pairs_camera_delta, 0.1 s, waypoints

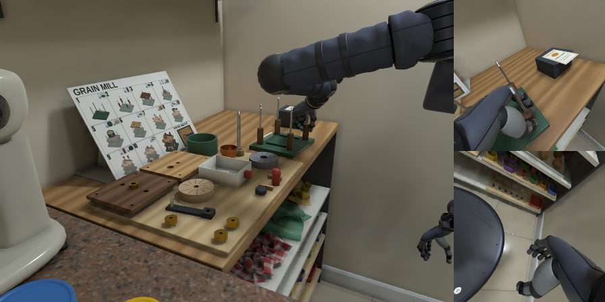R 791 405 1224, 25 97 6, -60 11 79, 60, tips 15 9 125, 21 84 126, 4 85 125, -12 85 122, -28 87 109. L 295 -87 1200, 25 79 56, 66 29 -69, 13, tips 15 -32 124, 23 -57 125, 6 -62 125, -11 -43 56, -22 -42 51. Camera 1308, -1 -94 -35

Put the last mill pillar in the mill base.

R: position x=+0 y=+0 z=+0 rotation rx=+0.0 ry=-0.4 rz=-0.1 grip=-1 thumb thumb_x=+0 thumb_y=+0 thumb_z=+0 index index_x=+0 index_y=-1 index_z=+0 middle middle_x=+0 middle_y=-1 middle_z=+0 ring ring_x=+0 ring_y=+0 ring_z=+0 little little_x=+0 little_y=+0 little_z=+0 | L: position x=+0 y=+1 z=+0 rotation rx=-0.2 ry=+0.0 rz=-0.1 grip=+8 thumb thumb_x=+0 thumb_y=+5 thumb_z=+0 index index_x=+0 index_y=-5 index_z=+0 middle middle_x=+0 middle_y=-4 middle_z=+0 ring ring_x=+0 ring_y=+0 ring_z=+0 little little_x=+0 little_y=+0 little_z=+0
